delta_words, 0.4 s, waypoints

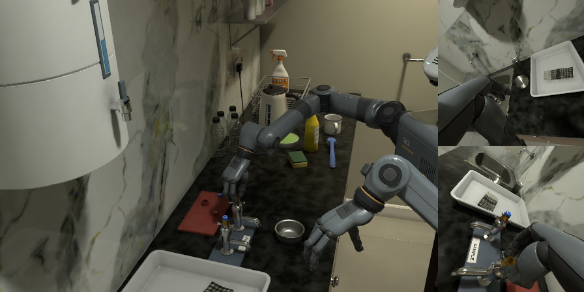R 18 883 1332, 1 100 0, -71 1 -70, 13, tips 16 33 123, 25 63 124, 6 63 124, -13 41 57. L 219 687 801, 0 100 0, 98 0 19, 96, tips 17 13 122, 29 -106 123, 6 -107 125, -18 -107 121. Base. Camera 1895, -2 46 89, 100 5 0

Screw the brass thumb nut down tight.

R near 2 cw 43 close 13t502513496i499493498m500490496r500500500 L right 0 tipaway 0 B500500500
